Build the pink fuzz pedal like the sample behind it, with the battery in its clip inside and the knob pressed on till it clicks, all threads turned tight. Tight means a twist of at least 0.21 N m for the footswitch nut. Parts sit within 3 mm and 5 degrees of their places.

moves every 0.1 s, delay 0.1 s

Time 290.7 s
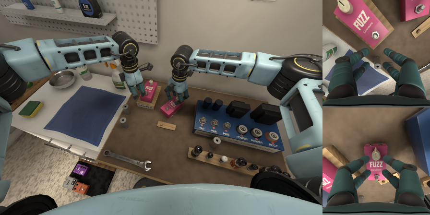C556 R518616345499600500569500427028t519478631i519522631m481521631r481479631e583550306 L471607346500600500547500412031t519524631i519477631m481476631r481524631e415538295

hold
hold
Rt500505500i500495500m500496500r500504500
hold
Rt500505500i500495500
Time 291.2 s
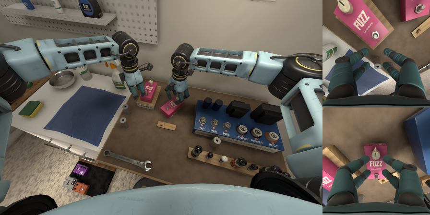C556 R518616345499600500569500427021t519482631i519519631m481519631r481481631e583550306 L471607346500600500547500412031t519524631i519477631m481476631r481524631e415538295

Rt500505500i500495500m500496500r500504500
Rt500505500i500495500m500496500r500504500
Rt500505500i500495500m500496500
Rt500505500i500495500m500496500r500504500
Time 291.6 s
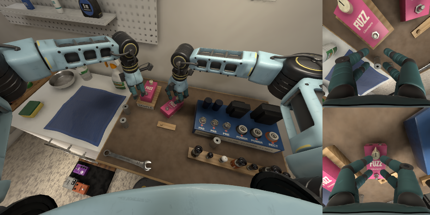C556 R518616345499600500569500427011t519487631i519514631m481515631r481485631e583550306 L471607346500600500547500412031t519524631i519477631m481476631r481524631e415538295

Rt500505500i500495500m500496500r500504500
Rt500505500i500495500m500496500
Rt500505500i500495500m500496500r500504500
Ri500495500m500496500r500504500
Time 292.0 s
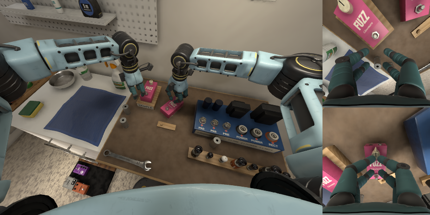C556 R518616345499600500569500427000t519493631i519509631m481511631r481489631e583550306 L471607346500600500547500412031t519524631i519477631m481476631r481524631e415538295

Ri500496500m500496501r500504501
R500501499501500499500m500496501r500504501
R500505499m500496500r500504500e496498502
R499509499t500505498i500493497m500496498r500504498
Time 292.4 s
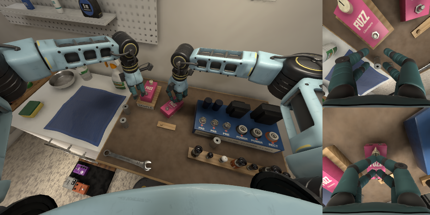C556 R518617345500600500569500427000t519494632i519507632m481507632r481493632e583550306 L471607346500600500547500412031t519524631i519477631m481476631r481524631e415538295

R499510499i500492497m500495497r500504497
R500511499t500505498r500504497
R501514499t500509496i500486494m500489495r500511495
R501515499499499500500t500514493i500480489m500483491r500517491
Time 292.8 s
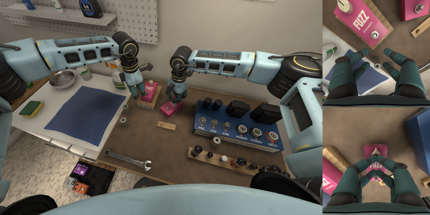C555 R517618346500600501569501427000t519494631i519506631m481506631r481493630e582550308 L471607346500600500547500412031t519524631i519477631m481476631r481524631e415539296

Ri500479489m500482490r500518490
hold
hold
R501505500t500510495i500482491m500486492r500514492
R501498500t500499498i500496497m500499497r500502497
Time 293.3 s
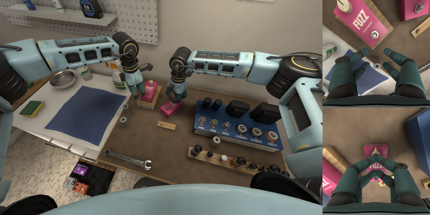C555 R517619346501600502569501428000t519495631i519506631m481505630r481494630e582550308 L471607347500600500547500412031t519524631i519477631m481476631r481524631e415539296

R501495500t500486500i500512500m500513500r500487500
R500493499t500482501i500518501m500518501r500483501
hold
R500495497r500491501
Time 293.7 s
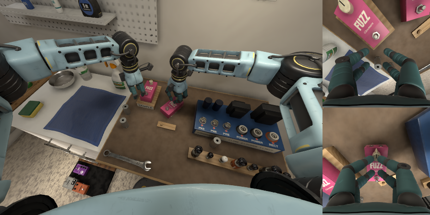C556 R517617345501600500569500428020t519481631i519517631m481517631r481483630e583549306 L471607346500600500547500412031t519524631i519477631m481476631r481524631e415538294

Ri500504500
R500500500
R500502500
R500503499
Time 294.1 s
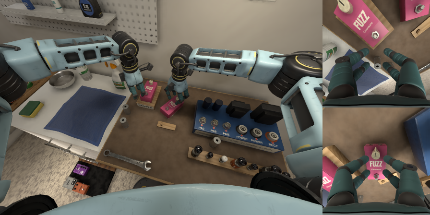C556 R517617345500600500569500428030t519477631i519523631m481523631r481477631e583549306 L471607346500600500547500412031t519524631i519477631m481476631r481524631e415538295

R500505498
R500508498
R500510499
R500510499
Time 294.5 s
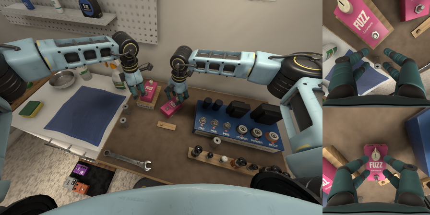C556 R517619345500600500569500428030t519477631i519524631m481523631r481477631e582551307 L471607346500600500547500412031t519524631i519477631m481476631r481524631e415538295

R500508499
hold
hold
R500500499
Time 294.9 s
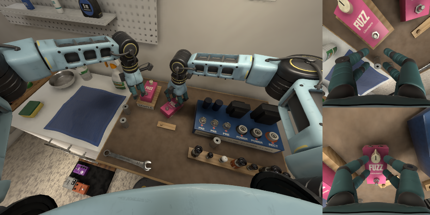C556 R517622345500600500569500428030t519477631i519524631m481523631r481477631e582552307 L471607346500600500547500412031t519524631i519477631m481476631r481524631e415538295

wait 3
Rt500505500i500494500m500495500r500504500
hold
Rt500506500i500494500m500495500r500504500
Rt500505500i500495500m500495500r500504500
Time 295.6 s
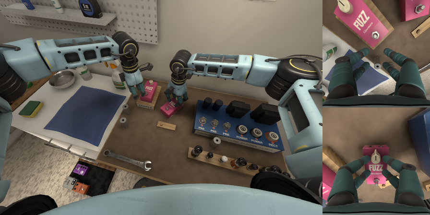C556 R517622345500600500569500428022t519481631i519519631m481520631r481480631e582552307 L471607346500600500547500412031t519524631i519477631m481476631r481524631e415538295

Rt500501500m500496500r500504500
Rt500503499i500495498m500497499r500503499
Rt500506497i500491496m500493497r500507497
Rt500509496i500487494m500489495r500510495
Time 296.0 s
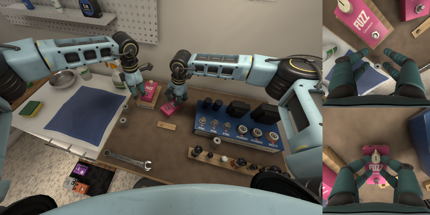C556 R517622345500600500569500428017t519483631i519516631m481515631r481484630e582552307 L471607346500600500547500412031t519524631i519477631m481476631r481524631e415538295

R500498499i500488495m500491496r500509496
R500496499t500509497i500487495m500494498r500506498
R500495499
R500494499
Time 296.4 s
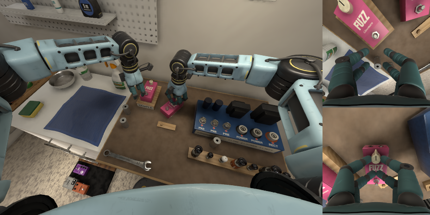C556 R517621345500600500569500428016t519484631i519516631m481507627r481492627e582551307 L471607346500600500547500412031t519524631i519477631m481476631r481524631e415538295

hold
hold
R500497499
hold
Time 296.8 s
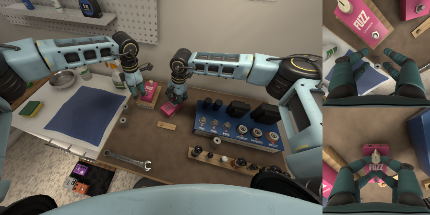C556 R517620345500600500569500428016t519484631i519516631m481507627r481492627e582551307 L471607346500600500547500412031t519524631i519477631m481476631r481524631e415538295

hold
hold
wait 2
R500502499t500504499i500493498m500499500r500501500
R500503499t500499500i500499500m500501500r500500499
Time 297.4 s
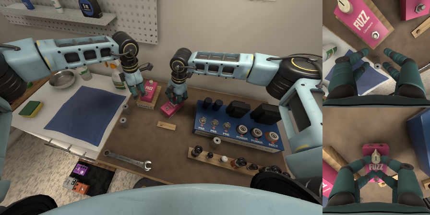C556 R517620345500600500569500428016t519483631i519516631m481507627r481492627e582551307 L471607346500600500547500412031t519524631i519477631m481476631r481524631e415538295

R500503499t500498500i500502500m500502500r500498500
R500502499t500496500i500504500m500504500r500496500
Rt500492500i500510500m500512502r500489502
R500498499i500508500m500514503r500487503
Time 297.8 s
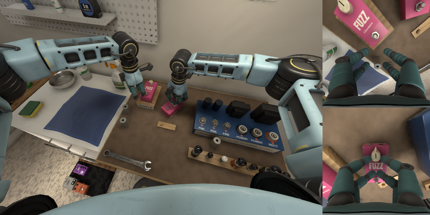C556 R517621345500600500569500428025t519479631i519520631m481511628r481488627e582551307 L471607346500600500547500412031t519524631i519477631m481476631r481524631e415538295

R500488499m500513503r500488503
R501478499m500509502r500491502
R503471498i500501500
R506468496
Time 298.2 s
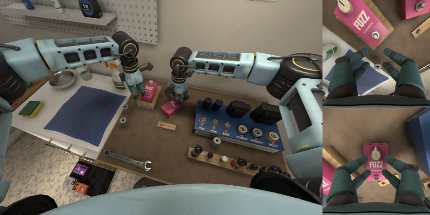C556 R518617345500600500569500428035t519474631i519525631m481523631r481477630e583549306 L471607346500600500547500412031t519524631i519477631m481476631r481524631e415538295

R509464495m500502500r500498501
R512463494
R511467494
R509474496
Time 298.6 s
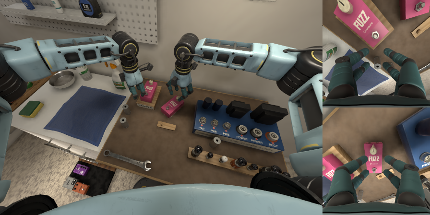C556 R521605344500600501569500428035t519474631i519525631m481526631r481474631e587544304 L471607346500600500547500412031t519524631i519477631m481476631r481524631e415538295

R505484497
hold
hold
hold
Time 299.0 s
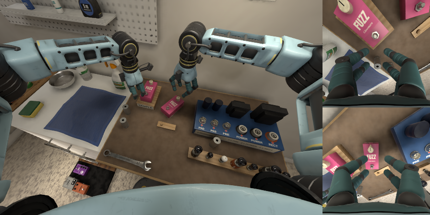C556 R523599343500600500569500428035t519474631i519525631m481526631r481474631e588543304 L471607346500600500547500412031t519524631i519477631m481476631r481524631e415538295

hold
hold
hold
hold
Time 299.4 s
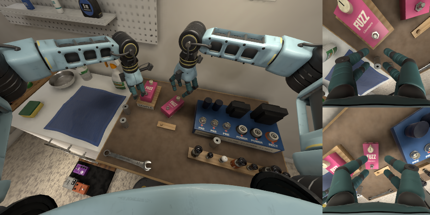C556 R523599343500600500569500428035t519474631i519525631m481526631r481474631e588543304 L471607346500600500547500412031t519524631i519477631m481476631r481524631e415538295

hold
hold
hold
hold
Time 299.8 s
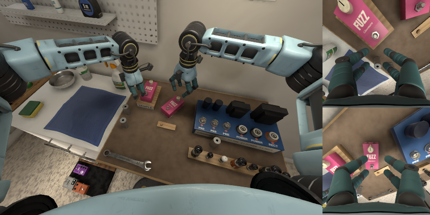C556 R523599343500600500569500428035t519474631i519525631m481526631r481474631e588543304 L471607346500600500547500412031t519524631i519477631m481476631r481524631e415538295

done
